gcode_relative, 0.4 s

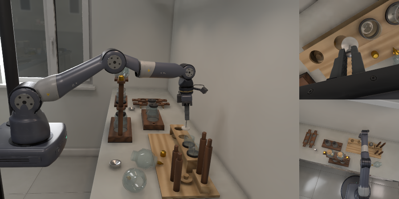R 745 109 1017, 12 -3 -99, -23 -97 0, 11. Base. Camera 430 -908 1399, 12 95 -28, 99 -11 5

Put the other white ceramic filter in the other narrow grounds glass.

G91 G1 X-4.4 Y-38.7 Z7.5 A-0.3 B-0.2 C-7.1 S0.0
